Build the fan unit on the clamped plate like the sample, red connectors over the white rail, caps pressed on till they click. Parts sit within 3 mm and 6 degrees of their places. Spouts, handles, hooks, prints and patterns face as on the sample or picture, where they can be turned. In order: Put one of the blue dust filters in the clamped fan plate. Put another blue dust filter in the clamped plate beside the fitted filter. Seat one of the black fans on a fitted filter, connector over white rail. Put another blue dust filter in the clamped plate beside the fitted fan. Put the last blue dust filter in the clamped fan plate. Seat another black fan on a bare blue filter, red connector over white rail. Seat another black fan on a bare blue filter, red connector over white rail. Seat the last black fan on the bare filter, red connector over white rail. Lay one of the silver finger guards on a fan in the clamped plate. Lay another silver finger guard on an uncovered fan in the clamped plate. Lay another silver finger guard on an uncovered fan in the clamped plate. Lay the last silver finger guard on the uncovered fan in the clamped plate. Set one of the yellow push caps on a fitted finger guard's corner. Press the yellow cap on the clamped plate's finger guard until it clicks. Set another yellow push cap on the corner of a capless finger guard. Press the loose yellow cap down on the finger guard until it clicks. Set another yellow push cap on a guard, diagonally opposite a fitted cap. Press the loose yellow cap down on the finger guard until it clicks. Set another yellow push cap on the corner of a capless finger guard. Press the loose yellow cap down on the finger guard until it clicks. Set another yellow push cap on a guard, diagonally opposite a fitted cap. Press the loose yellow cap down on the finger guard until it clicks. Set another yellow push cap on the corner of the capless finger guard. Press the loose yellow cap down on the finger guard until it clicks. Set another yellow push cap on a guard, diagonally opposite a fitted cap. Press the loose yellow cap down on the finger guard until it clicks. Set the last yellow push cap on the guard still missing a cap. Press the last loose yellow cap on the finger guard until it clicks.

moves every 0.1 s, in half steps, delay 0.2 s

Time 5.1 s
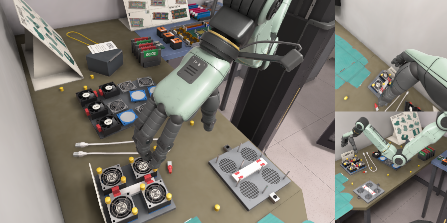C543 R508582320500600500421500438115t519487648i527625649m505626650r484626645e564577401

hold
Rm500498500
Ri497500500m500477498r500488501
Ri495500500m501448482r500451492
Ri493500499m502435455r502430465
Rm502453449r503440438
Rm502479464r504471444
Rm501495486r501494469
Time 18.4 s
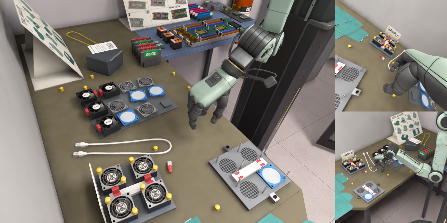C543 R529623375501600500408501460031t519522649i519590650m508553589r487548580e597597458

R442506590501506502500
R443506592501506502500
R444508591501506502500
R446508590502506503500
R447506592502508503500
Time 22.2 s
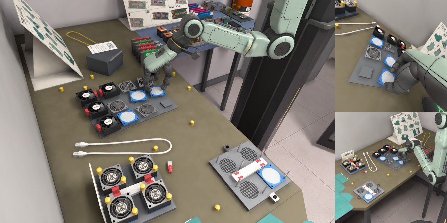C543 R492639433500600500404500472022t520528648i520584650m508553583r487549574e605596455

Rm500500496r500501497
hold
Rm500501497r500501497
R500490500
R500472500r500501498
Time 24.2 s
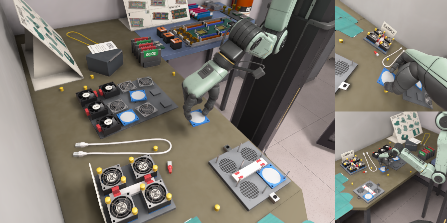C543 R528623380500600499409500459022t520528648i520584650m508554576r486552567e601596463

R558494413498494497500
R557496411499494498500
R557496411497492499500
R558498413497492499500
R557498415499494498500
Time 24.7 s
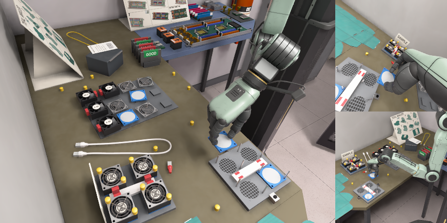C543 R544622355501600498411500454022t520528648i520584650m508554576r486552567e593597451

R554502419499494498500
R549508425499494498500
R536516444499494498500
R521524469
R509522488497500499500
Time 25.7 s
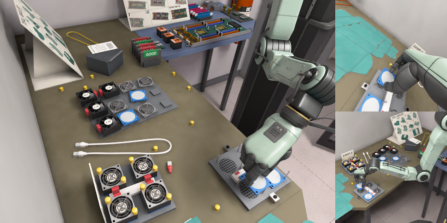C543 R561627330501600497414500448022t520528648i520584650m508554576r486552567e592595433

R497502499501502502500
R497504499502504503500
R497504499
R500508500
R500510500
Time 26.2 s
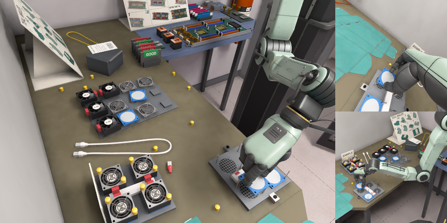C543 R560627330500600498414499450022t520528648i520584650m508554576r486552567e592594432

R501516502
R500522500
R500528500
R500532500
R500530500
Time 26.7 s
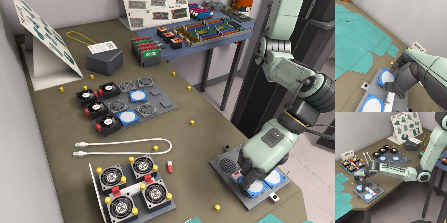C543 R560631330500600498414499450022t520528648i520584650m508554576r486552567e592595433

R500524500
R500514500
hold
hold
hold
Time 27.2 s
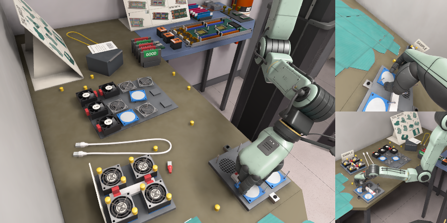C543 R560638330500600498414499450022t520528648i520584650m508554576r486552567e593595434

Rt501511498i501489498m500500501r500499501
Rt500505499i500496499m500499506r501498505
Rt500497500i499503500m500498509r500500508
Rt500495500i499506500m500500508r501498510
Rt500494500i500507500m499500508r500498508
Ri500504500m499500506
Rt500498500
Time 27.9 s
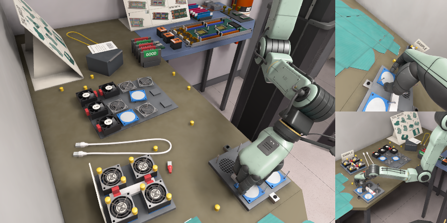C543 R560638330500600498414499450027t520525648i519588650m508552584r487550577e593595435

hold
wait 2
R500494500
R500480500
R500460500
R500444500
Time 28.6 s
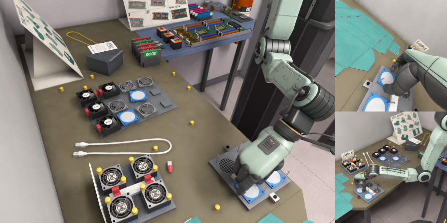C543 R560637330500600498414499450031t519522648i520591650m507552589r486548580e593595434

R500442500
R500456500
R500474500
hold
R500498500
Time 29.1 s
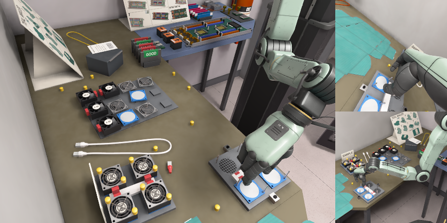C543 R560624330500600498414499450031t519522648i520591650m507552589r486548580e592594432

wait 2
Ri500501501m500501501
Rt500492502i501509502m500501511
Rt500480502i505522502m499517540
Rt500471500i507524500m498543555
Rt500474497i507520498m499567545
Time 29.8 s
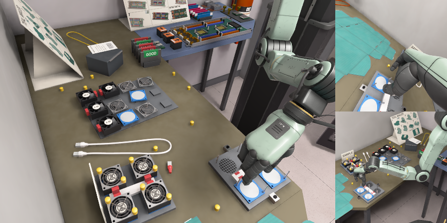C543 R560624330500600498414499450034t519520649i520594651m508552592r486548580e592594431

Ri507514497m502551521
Rm502533503
Rm502514500
hold
hold
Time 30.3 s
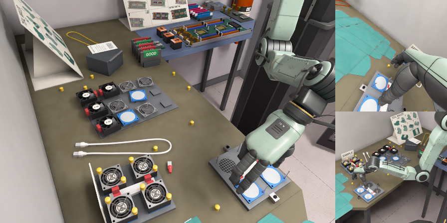C543 R560624330500600498414499450115t519488647i531625649m508621650r486548580e592594431

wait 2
R498498501500498500500t500502501i500499501m500499500
R493492504500492500500t500509502i500494501m500496500
R482484508501486502500t500512502i500490501m500492500
R460484519501478502500t500514501i500489500m500490500
R443488529501470502500t500510500m500489500
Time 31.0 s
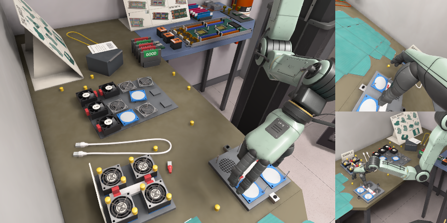C543 R560623330500600498415499447115t519490648i531623650m508625650r486548580e592594432

R429492537500466504500t500508499i500494499m500489500
R424496540499466505500t500508500i500493500m500489500
R422500541500466504500t500509500i500490500m500489500
R421500540501464506500t500504500i500491500m500495500
R421500540501464506500i500496500m500495500
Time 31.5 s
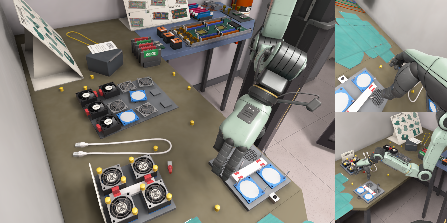C543 R543620338497600498433497426082t519507649i531608650m508608650r486548580e589596440

R421500540501466506500t500501500i500497500m500497500
R421500540500466504500i500499500
R421500540500466504500t500506500i500497500m500497499r500500498
R421500540501466506500t500501500i500499500m500499500r501500500
R421500540501464506500t500502500i500499500m500498500r501500500
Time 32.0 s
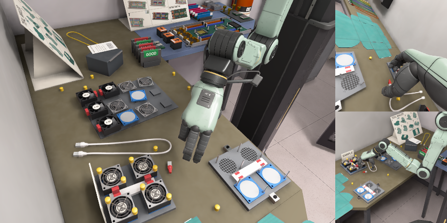C543 R521620349494600498462495408068t519512649i531599650m508600650r486548580e584596442

R422500541501464506500t500498500m500501500r500500501
R422500541503466505500
R421500540503466505500m500501500
R419500541502466503500
R419500541502466503500
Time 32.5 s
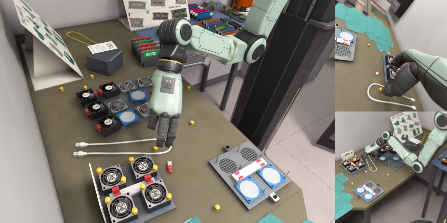C543 R499620361490599496496495400066t519514649i531598650m508599650r487548579e569592438

R421502540501464506500
R422504541501464506500
R422504541503466505500
R423504539503466505500
R426508537501468506500
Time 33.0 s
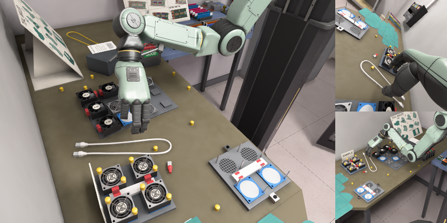C543 R477621372488599493530497405066t519513649i531598650m508599650r487548580e548584435

R438514532500470504500
R448520526502474503500
R465526519502484503500
R481534511
R493526504
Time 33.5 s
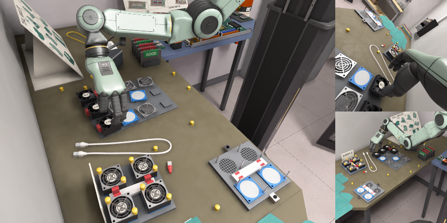C543 R458624381487599490557499418066t519513649i531598650m508599650r487548580e526568434

R498510501501500502500
hold
R500500500
hold
hold
R500512500
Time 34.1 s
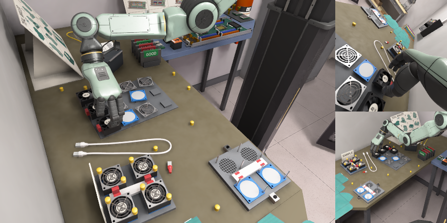C543 R456629383486598490559500420066t519513649i531598650m508599650r487548580e524565434

R501528497
R499534498
R500534500
R500524500
hold
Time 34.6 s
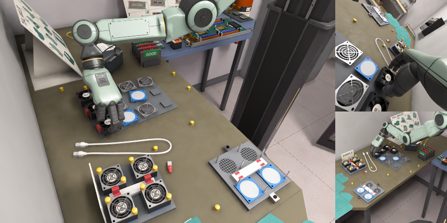C543 R455635383486599490559500420066t519513649i531598650m508599650r487548580e523564434

R500500500
hold
Rm500499500
Rt500504500i500496500m500496500
Rt500505500i500495500m500495500
Ri500495500m500495500
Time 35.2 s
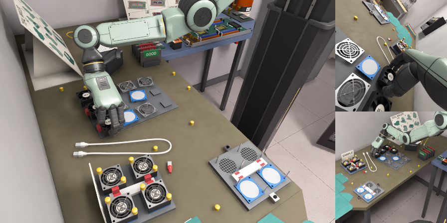C543 R455637383486598490559500420066t519513649i531598650m508599650r487548580e522564434

Rt500504500i500496500m500495500
Rt500501500i500499500m500499500
Rt501511498i500495499m500496498r500500498
Rt501522496i499491498m500492497r500500496
Rt502524495i499489498m500489497
Rt501521496m500490498r500500496
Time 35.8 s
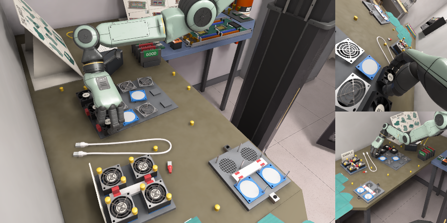C543 R455637383486598490559500420057t519518649i531593650m508593650r487548579e522564434

Rt501520497i499488499m500489498r500500497
Rt501518498i499489499r500500497
Rt501517498i499490499m499490499r500501497
Rt501516498i499491499m499492499r500501497
Rt501514498i500493499m500494499r500501497
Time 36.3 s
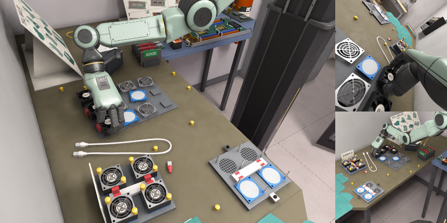C543 R455637383486598490559500420054t519519649i531592650m509593649r487548573e522564434

R500484500t501512498i500494499r500501497
R500464500t500511499i500495499m500495499
R508458498500506500500t500510499r500501498
R522460494500514500500r500502499
R531462489499520498500t501513499
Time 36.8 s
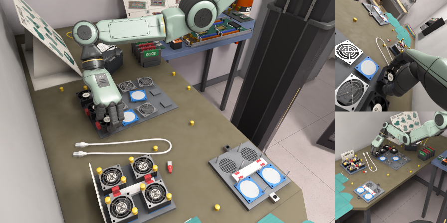C543 R455634383486598490559500420055t519518649i531592650m508592650r487550569e523565434

R544472483499522498500i499494500
R558484480500524500500
R567492479500526500500
R574494475500528500500t501511499
R583494472499530498500i500495499
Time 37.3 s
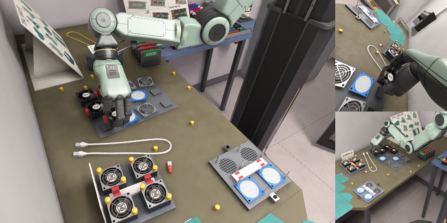C543 R465625379484598492543500410055t520518649i531592650m508593650r487552568e538578436

R591494469499532498500t500510499m500495499
R596496466500534500500m500496499
R598496465500536500500t500509499
R601494466499536498500t500511499m500495499
R601494466499536498500t501511499
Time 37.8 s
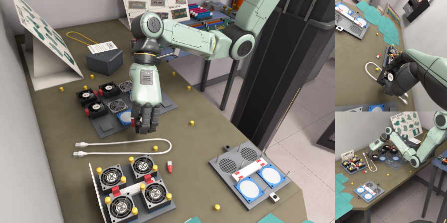C543 R489623371482598498514500401055t520518649i531592650m508593650r487552568e563591439

R599496467500536500500
R596496466500536500500
R593496468499534498500
R589496470499532498500
R585498471499530498500
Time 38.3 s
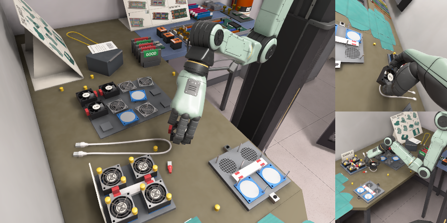C543 R514622363482598503482500402055t520518649i531592650m508593650r487552568e586596446

R582498470499530498500
R582498470499530498500
R582498470499530498500
R583498472499530498500
R585498471502530499500
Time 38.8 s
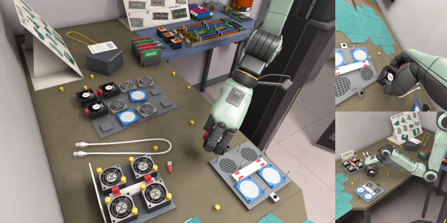C543 R541621354485598508450500413055t520518649i531592650m508593650r487552568e593597450

R588498469502532499500
R592500467501534497500
R591502469501536497500
R580506474499534498500
R561514478499526498500
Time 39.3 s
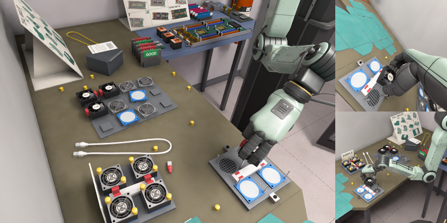C543 R565620346488599512426500433055t520518649i531592650m508593650r487552568e594596442

R536524486502512499500
R518526494
R506514499
hold
R500500500499500498500
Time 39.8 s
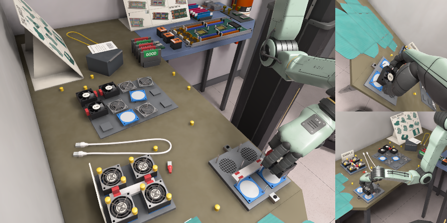C543 R580625341490598515415499448055t520518649i531592650m508593650r487552568e597595433

R500500500
hold
hold
R497502499501502502500
R499506498
R499510498503502501500
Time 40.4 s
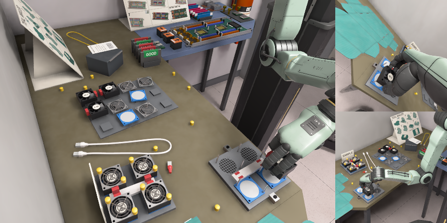C543 R580626341491599514415500448055t520518649i531592650m508593650r487552568e597595433

R500516500
R500520500500500500500
R500524500
R498528501
R500526500
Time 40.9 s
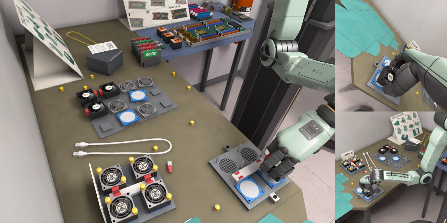C543 R580629341491598516414500449055t520518649i531592650m508593650r487552568e597595433

R500522500
R500514500
hold
hold
hold
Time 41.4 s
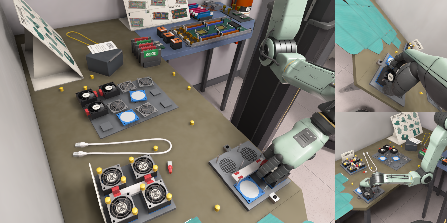C543 R580636341491598516414500449055t520518649i531592650m508593650r487552568e597595434

Rt500507499i499497499m500497499
Rt500501500i500499500m500499500
Rt500499500i500501500m500501500
hold
Rt500499500i500501500m500501500
Ri500501500m500501500
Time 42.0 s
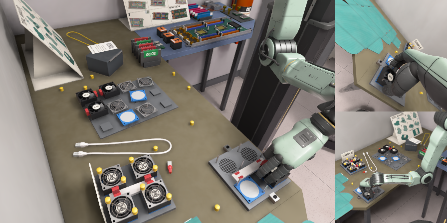C543 R580636341491598516414500449058t520517649i531593650m508593650r487552568e597595435

Rt500496500i500504500m500504500
Ri500505500m500505500r500498505
Rt500498500r500499506
Rr500499506
Rr500499506
